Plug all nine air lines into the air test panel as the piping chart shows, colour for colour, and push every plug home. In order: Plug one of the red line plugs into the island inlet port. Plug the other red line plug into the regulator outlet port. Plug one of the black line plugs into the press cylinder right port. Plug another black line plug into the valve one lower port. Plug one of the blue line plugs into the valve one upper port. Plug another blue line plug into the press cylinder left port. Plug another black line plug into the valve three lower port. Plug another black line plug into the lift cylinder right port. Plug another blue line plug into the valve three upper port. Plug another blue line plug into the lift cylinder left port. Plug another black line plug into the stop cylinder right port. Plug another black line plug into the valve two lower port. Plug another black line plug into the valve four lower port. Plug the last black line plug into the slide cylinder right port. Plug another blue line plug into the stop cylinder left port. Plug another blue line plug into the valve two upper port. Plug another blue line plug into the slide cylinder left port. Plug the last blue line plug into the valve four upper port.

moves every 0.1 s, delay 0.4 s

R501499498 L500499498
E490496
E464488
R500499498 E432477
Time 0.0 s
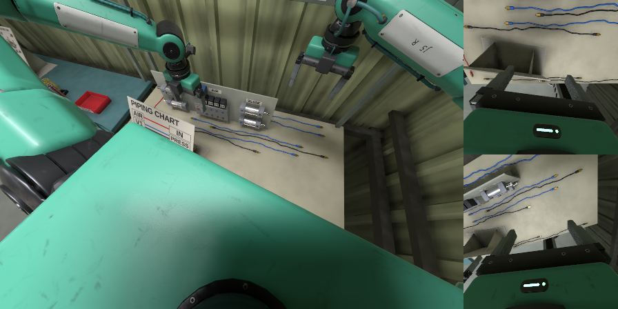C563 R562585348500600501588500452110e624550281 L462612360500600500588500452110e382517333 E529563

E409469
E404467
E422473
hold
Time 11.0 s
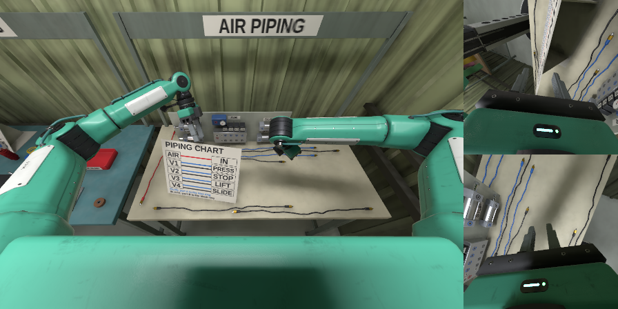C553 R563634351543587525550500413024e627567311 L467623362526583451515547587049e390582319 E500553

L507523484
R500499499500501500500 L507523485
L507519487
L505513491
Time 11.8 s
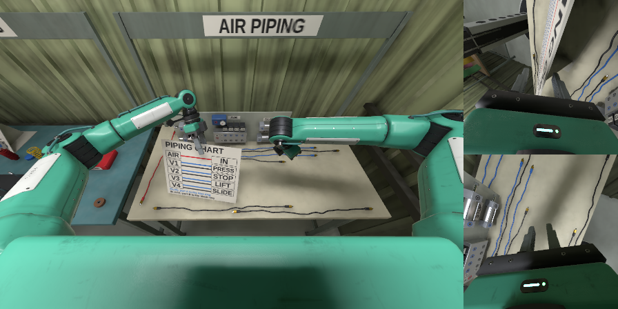C553 R563634350543587524549500413024e627567311 L471635354526583451515547587049e389589316 E500553

L500499499500500500460
L500499499500500500460
L500498499501500500460
L500498499501500500478
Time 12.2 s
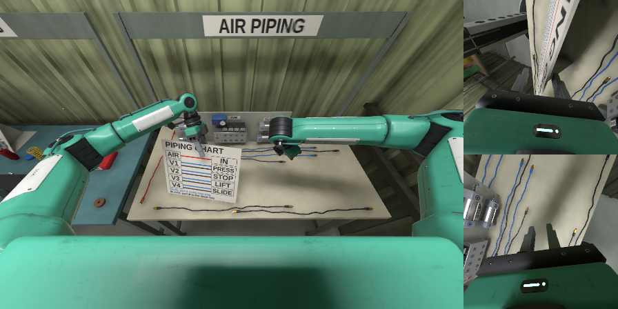C553 R563634350543587524549500413024e627567311 L472637353526583451515547587049e389590316 E500553

L500499498
hold
L500498498
L500495499
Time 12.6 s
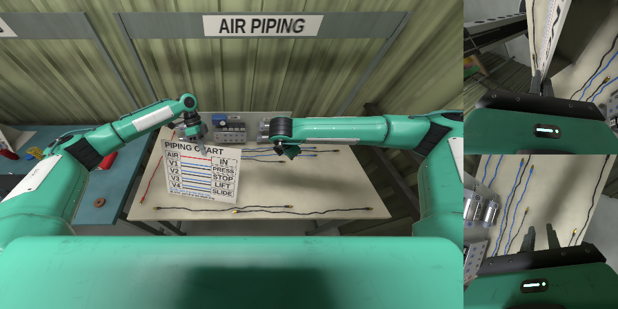C553 R563634350543587524549500413024e627567311 L472637353526583451515546587003e389590316 E500553

L499492499
L499488499
L500485499
L500487499
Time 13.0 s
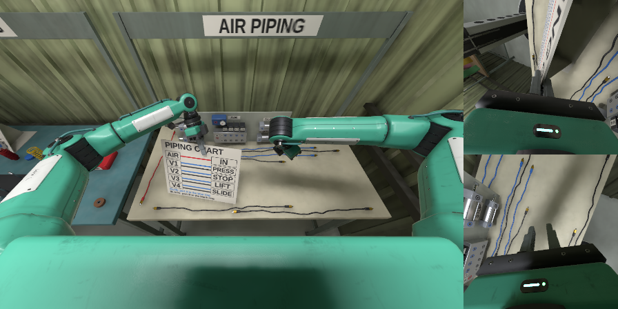C553 R563634350543587524549500413024e627567311 L472637353526584452515546588003e389590316 E500553

hold
L500497499499500500500
hold
hold
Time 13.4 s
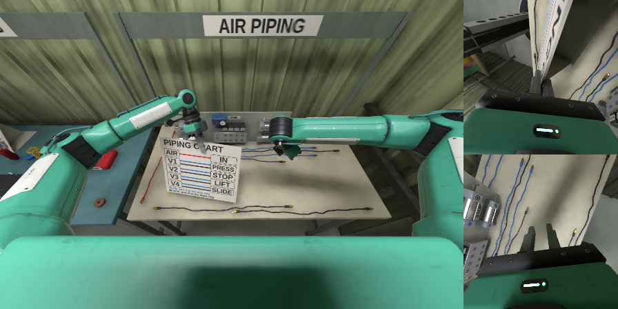C553 R563634350543587524549500413024e627567311 L472632353526583452515546588003e388589316 E500553

hold
L493498497
L484497495
L472496493
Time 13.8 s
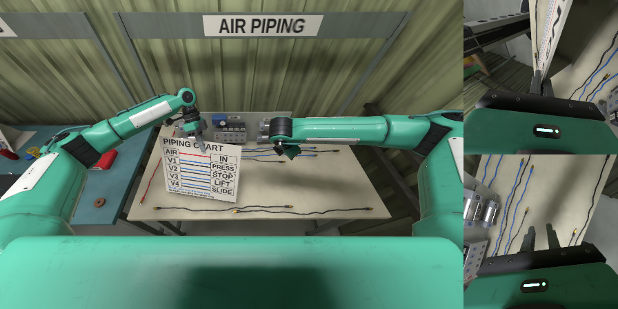C553 R563634350543587524549500413024e627567311 L472632353526583451515547587003e389588316 E500553

L463495492
L456494492e472490482
L452494494
L452494496500497501500
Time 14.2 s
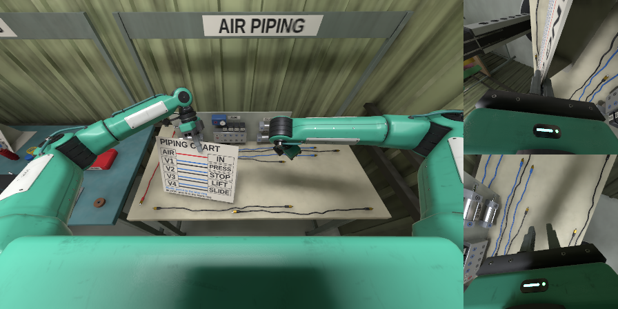C553 R563634350543587524549500413024e626567311 L467631352526583451515546587003e386588315 E500553

L453494498499493501500
L455495499499488500500
L456497500500484500500
L457498499500482501500
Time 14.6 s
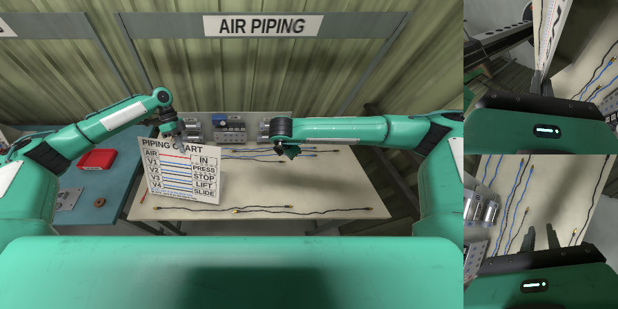C553 R563634350543587524549500413024e627567311 L448629350527583452515546587003e374585307 E500553

L458497499499481501500
L457497499499481501500
L457497500500481501500
L458498499500481501500
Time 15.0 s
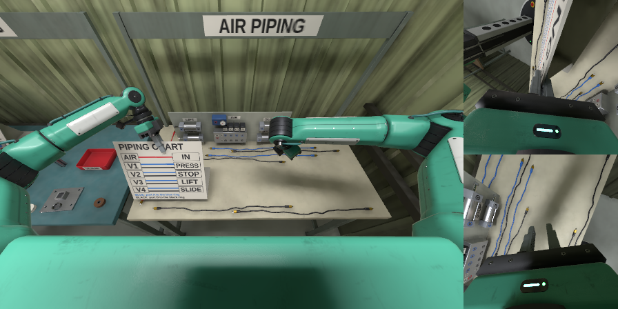C553 R563634350543587524549500413024e627567311 L429628350536583458497546589003e362582295 E500553

L458498498500481500500
L458497497499481500500
L458497499499480501500
L462498504500481501500e492490483
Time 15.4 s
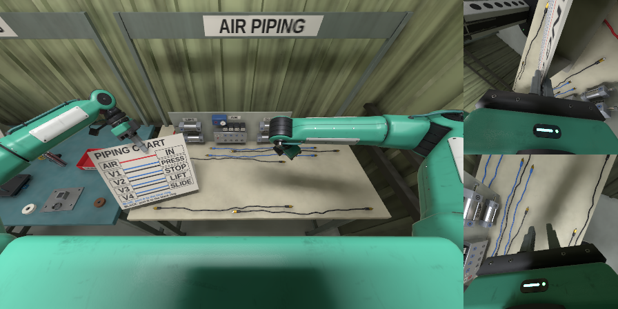C553 R563634351543587524549500413024e627567311 L410628350546583469472546584003e352578281 E500553

L466499509500481501500e495492489
L471500517499481500500e499497497
L474501522499481500500
L476502525500481501500
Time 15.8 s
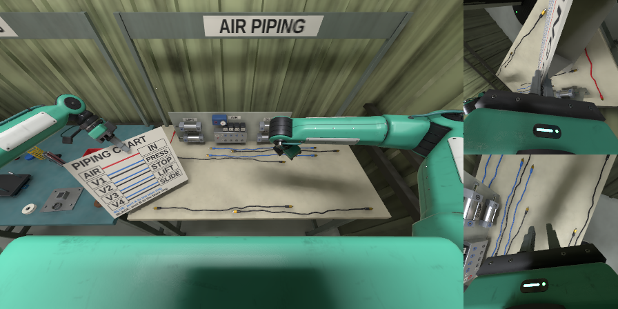C553 R563634351544587524549500413024e627567312 L392628351553583484448547572003e346574269 E500553

L477502526500481501500
L477502525500481500500
L477501525500481500500
L478501524500480500500
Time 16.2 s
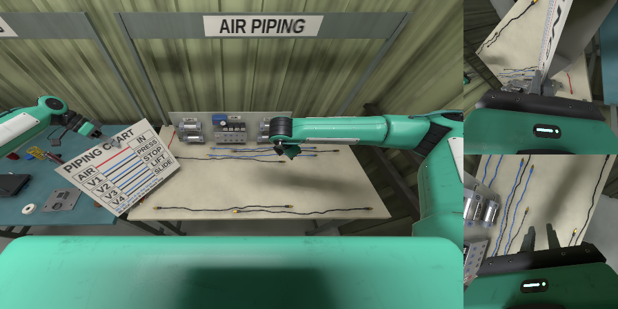C553 R563634351543587524549500413024e627567311 L379628359555583500430547554003e344571266 E500553

L479501524500481500500
L479502524500481500500
L480502524500482500500
L484504519500485500500
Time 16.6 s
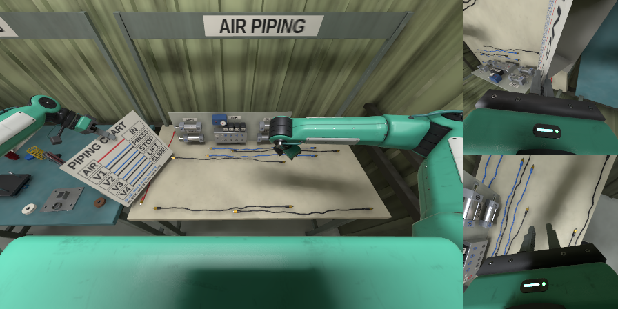C553 R563634351544587524549500413024e627567311 L368630370553583516417546532003e345573268 E500553

L487505515500489500500
L492508509500494500500
L497509505
L499508502
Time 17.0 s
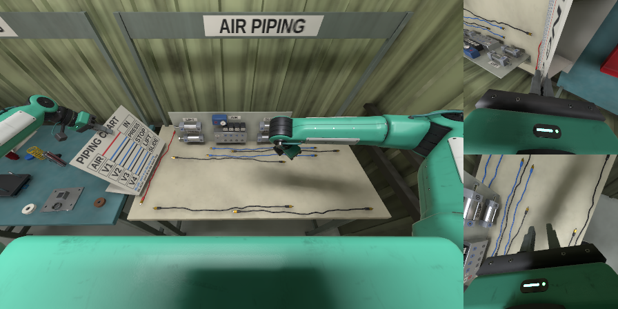C553 R563634351544587524549500413024e627567311 L359632381547583530412546508003e347574272 E500553

L500505501500500500540
L501501500500500500540
L502499499500500500539
L501499498
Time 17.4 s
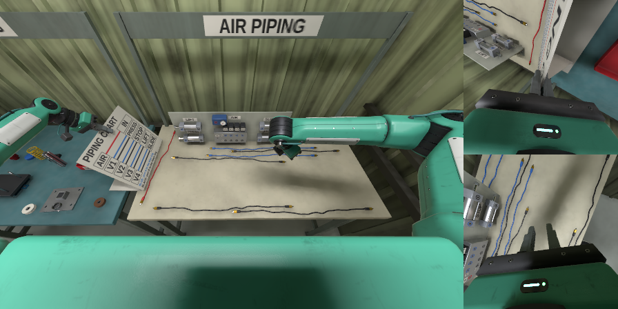C553 R563634351544587524549500413024e627567311 L355636385544583533411546501003e349577275 E500553

hold
hold
hold
L501497498
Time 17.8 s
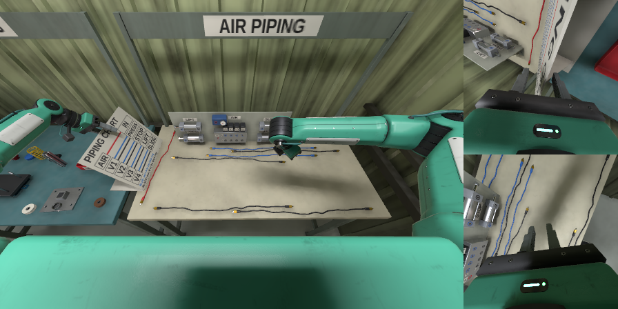C553 R563634351543587524549500413024e627567311 L355637386544583534411546501050e350578277 E500553

L499493497
L495485494
L490478490
L487471487
L486468486500502502500e495486493
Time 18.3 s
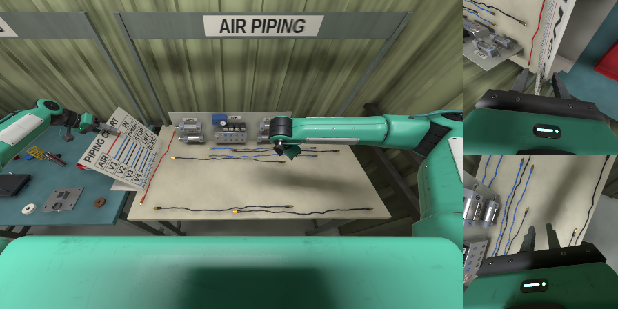C553 R563634351544587524549500413024e627567311 L355637386544583533411546501050e349577276 E500553

L491472488498506505500e498485500
L496480491497509508500e501490507
L502486495496511511500
L505490497495513512500
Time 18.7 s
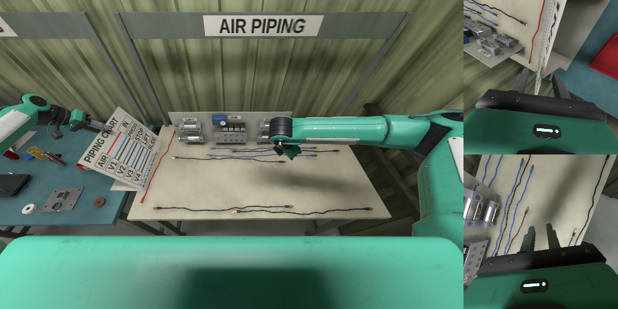C553 R563634351544587524549500413024e627567311 L351629382544583533411546501050e347574273 E500553

L505492497495514513500
L504492496495514513500
L504492496495513513500
L505491496496513513500
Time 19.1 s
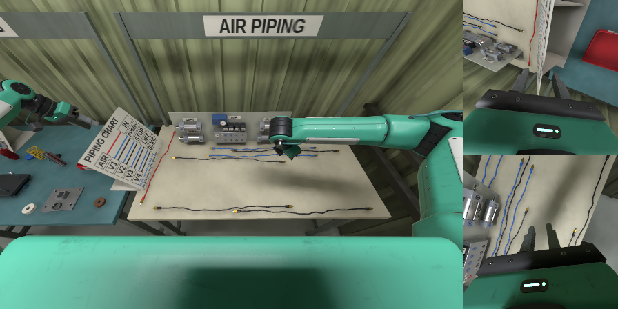C553 R563634351544587524549500413024e627567312 L348620379538589526407536510050e347569273 E500553

L504491496496514514500
L505491497495514513500
L505492498495514512500
L505492499496515511500
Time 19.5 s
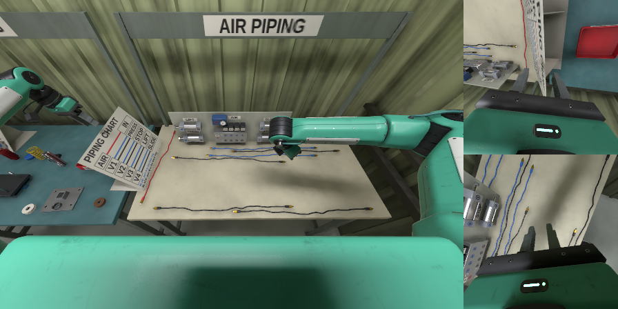C553 R563634351544587524549500413024e627567311 L349617378524596512406520527050e349567278 E500553

L507493500497516509500
L508494501498517507500
L508494501498518506500
L508495502498518505500
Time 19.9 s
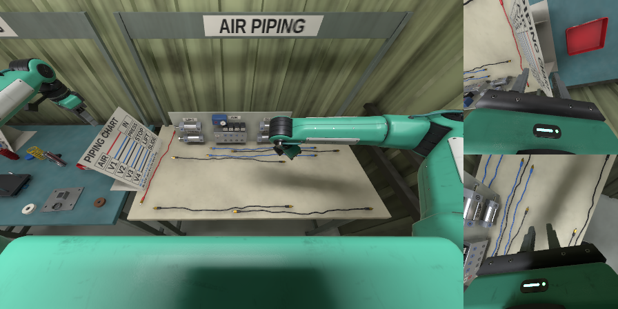C553 R563634351544587524549500413024e627567311 L351614377506600502411505546050e350565282 E500553

L506497501499511503500
hold
hold
L500498498500500500500
